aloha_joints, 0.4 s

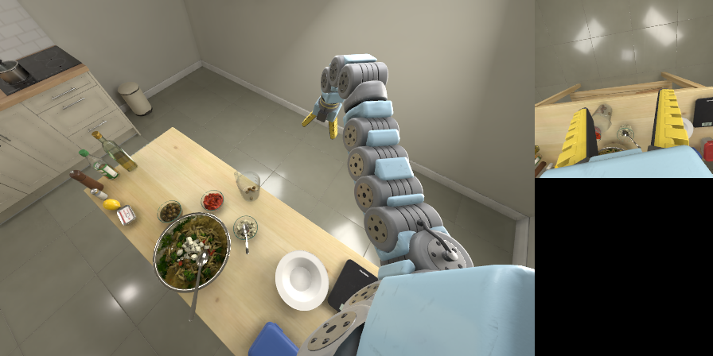R joints 132 28 -34 7 -5 -37 -143, 206 -646 414, 3 -5 -100, -97 23 -4, 92. Torso joints 535. Base. Camera 240 -64 969, 15 -49 -86, -96 -29 0
[2.312, 0.494, -0.597, 0.121, -0.085, -0.653, -2.490, 1.00, 0.535, 0.000, 0.000, 0.000]

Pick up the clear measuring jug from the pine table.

[2.201, 0.479, -0.564, 0.129, -0.125, -0.645, -2.455, 1.00, 0.535, 0.000, 0.000, 0.000]
